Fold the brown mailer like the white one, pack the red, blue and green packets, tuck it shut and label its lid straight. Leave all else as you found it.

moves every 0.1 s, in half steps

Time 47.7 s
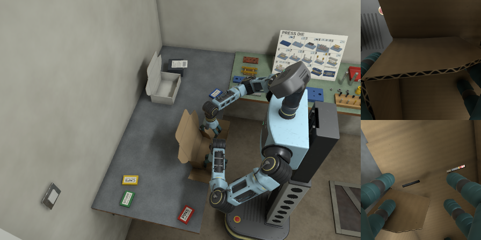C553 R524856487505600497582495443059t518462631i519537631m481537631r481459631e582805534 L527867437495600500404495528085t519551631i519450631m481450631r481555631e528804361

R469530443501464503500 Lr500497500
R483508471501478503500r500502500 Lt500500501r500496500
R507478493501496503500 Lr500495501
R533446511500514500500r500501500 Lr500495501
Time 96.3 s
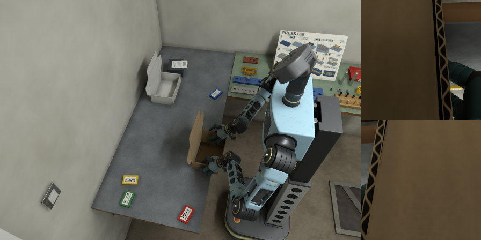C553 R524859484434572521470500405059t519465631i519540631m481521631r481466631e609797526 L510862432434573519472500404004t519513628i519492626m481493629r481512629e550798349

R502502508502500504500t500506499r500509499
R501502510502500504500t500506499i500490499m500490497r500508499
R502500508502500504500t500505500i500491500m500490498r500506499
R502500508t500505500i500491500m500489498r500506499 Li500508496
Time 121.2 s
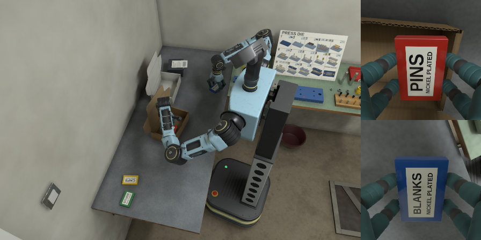C553 R538851577500600500574500433050t519468631i519534631m481533631r481467631e608769593 L460843492501600499463499407050t519533631i519467631m481467631r481533631e477798416

L487554563503516502500
L494574532503508502500
L498586511
L501588498
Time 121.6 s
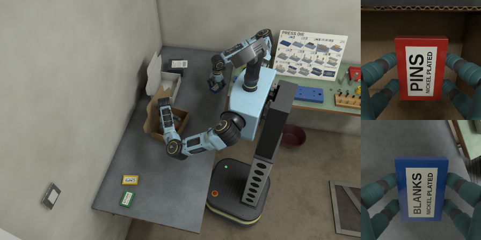C553 R538851577500600500574500433050t519468631i519534631m481533631r481467631e608769593 L459855498501600499458500409050t519533631i519467631m481467631r481533631e479800425

L500576496502500501500
L501562494
L500540496
hold
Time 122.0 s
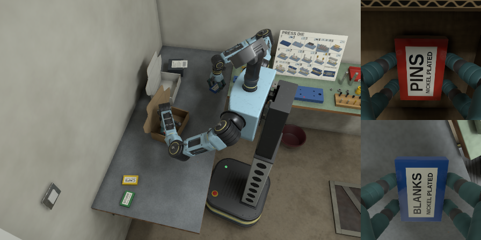C553 R538851577500600500574500433050t519468631i519534631m481533631r481467631e608769593 L459864498500600499458500409050t519533631i519467631m481467631r481533631e481804425

hold
hold
hold
R468492468500516500500t500513497i500481496m500482496r500518496 L499502497t500496499i500507499m500507499r500493499
R435484438500532500500t500514497i500480496m500481496r500519496 L499500497t500500501i500499500m500501500r500501500
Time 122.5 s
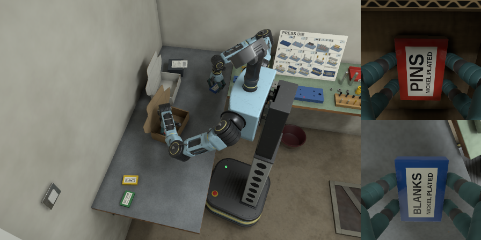C553 R537850576500600500573500432049t519468631i519534631m481533631r481467631e607771593 L459865498500600500458500409050t519533631i519467631m481467631r481533631e481804425

R411480417500544500500m500480496 L499492497t500502500i500498500m500498500r500502500
R403478410502548501500i500479496 L499482497t500504500i500496500m500496500r500504500
R403478410502548501500 L501458498t500510500i500490500m500490500r500510500
R405478411502548501500 L502436497t500521500i500479500m500479500r500521500
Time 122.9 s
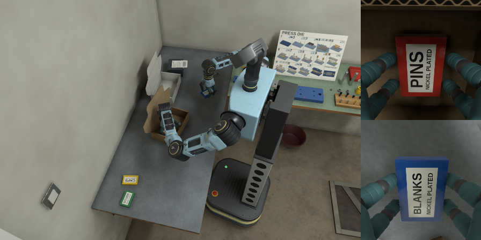C553 R521847562500600500552500415049t519469631i519534631m481533631r481468631e593793589 L459862498500600500458500409060t519539631i519462631m481462631r481538631e481803425

R407480414500548500500 L502420497t500517500i500482500m500482500r500518500
R409482418500548500500 L500414493500498500500
R411482419500548500500e384526459 L493418484499494502500
R412482422501548503500e386500467 L488424469499488502500
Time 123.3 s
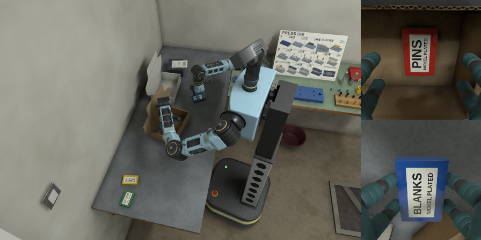C553 R506845548501600500526500404049t519469631i519534631m481533631r481468631e573804581 L458849497500600500459500409094t519555631i519445631m481445631r481555631e478800423

R412482422501548503500e389482471 L478436449498478503500
R414484423499548502500e392482462 L472446431497468505500
R412486422499548502500e397488446 L464456414496460507500
R411488424499548502500 L459464402495456509500
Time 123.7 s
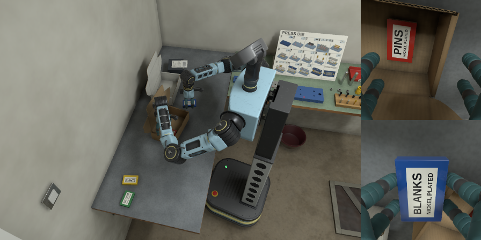C553 R490842536501600500498500400049t519469631i519534631m481533631r481468631e554801575 L454839487497600499475498403094t519555631i519445631m481445631r481555631e477797415

R408494420501548503500 L455468397495454509500
R408500420499546502500 L454470396495454509500
R414508423499544502500 L455472397495454509500
R423520431499540502500 L456478400495454509500e508474434
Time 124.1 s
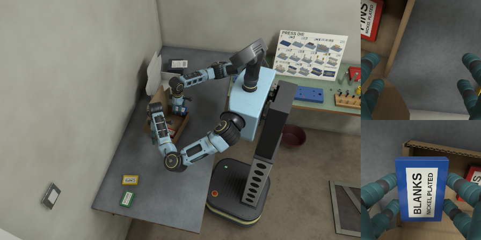C553 R475842522501600500472500404049t519469631i519534631m481533631r481468631e539800561 L446834470493600495501495400095t519555631i519445631m481445631r481556631e478794403

R443544451501530503500 L458482401495452509500
R467566470501518503500 L457488403495452509500
R487584487 L457494405495452509500
R498590496 L458500408494454510500
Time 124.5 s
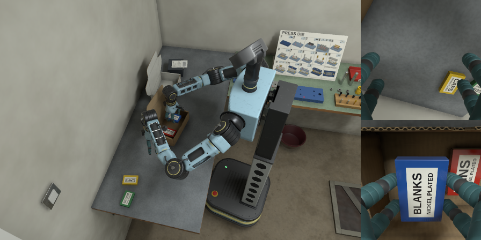C553 R467851515501600501459501409049t519469631i519534631m481533631r481468631e534801551 L438832453490599490529493405095t519555631i519445631m481445631r481556631e480790392

R501582503 L458506408494454510500
R503566502 L456510407494454510500
R505544503 L456512404495452509500
R505528503499500502500 L452514402496452510500
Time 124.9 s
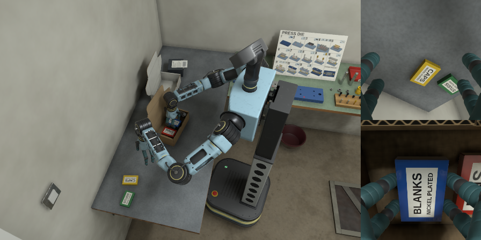C553 R466863515501600500459501409049t519469631i519534631m481533631r481468631e535804548 L430834437489598484554493416095t519555631i519445631m481445631r481556631e483787385

L451516401496452510500
L449520400495454511500
L447522399494454510500
R502500501 L445522398494454510500
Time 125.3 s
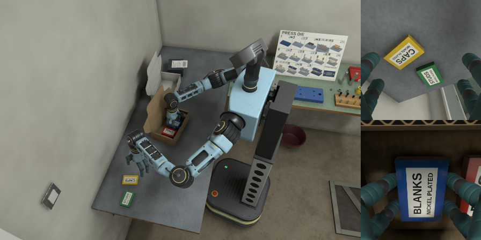C553 R467865515500600500458500409049t519469631i519534631m481533631r481468631e536805548 L421837420489597479576494435095t519555631i519445631m481444631r481556631e485786381

L445524398494454510500
L444524400495454511500
L445524398495454511500
L447522404495456511500
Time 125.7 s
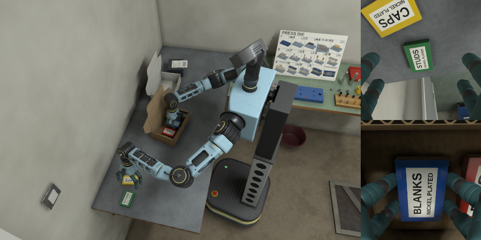C553 R466865515500600500459500409049t519469631i519534631m481533631r481468631e536805548 L411842402491596473591497458095t519555631i519445631m481444631r481556631e485786382

L464516433496468507500
L482508465
L496500491
hold
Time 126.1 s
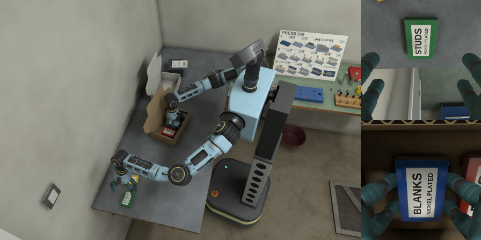C553 R466865515500600500459500409049t519469631i519534631m481533631r481468631e536805548 L406844393492595471596499471095t519555631i519445631m481445631r481556631e483786384

L504498500499500502500
hold
L502498501
Rt500507499i500489499m500490499r500509499 L500514496t500489500i500511500m500512500r500488500
